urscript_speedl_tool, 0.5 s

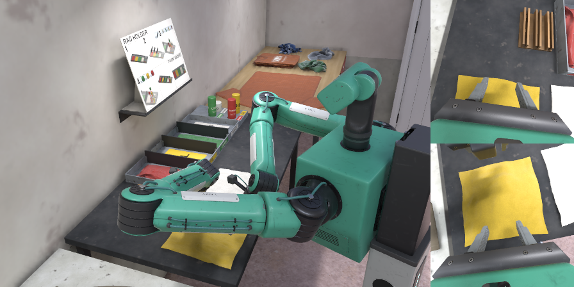R 37 848 1014, -42 89 19, 42 0 91, 62. L -148 848 1097, -46 86 20, 41 0 91, 62. Base. Camera 922, -1 47 88, 100 3 0

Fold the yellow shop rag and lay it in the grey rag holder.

speedl(in_tool([-0.049, 0.000, 0.080, -0.01, 0.01, 0.01]), a=5) # right
rq_move(112) # right
speedl(in_tool([-0.051, 0.002, 0.078, -0.01, 0.01, 0.00]), a=5) # left
rq_move(112) # left
set_base([0.000, 0.000, 0.000])
